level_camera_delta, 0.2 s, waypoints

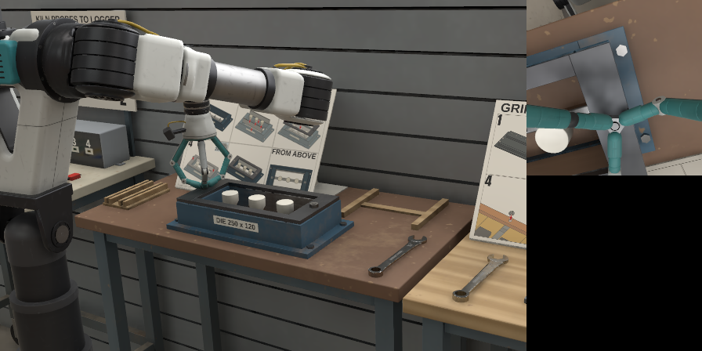R -172 564 1641, 0 100 -1, -16 1 99, 10, tips 0 -9 164, 11 6 167, -12 7 167. Base. Camera 1467, -2 30 95, 100 6 0

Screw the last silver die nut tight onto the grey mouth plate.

R501499502501573500503t500515493i473486478m525485479 B500500500
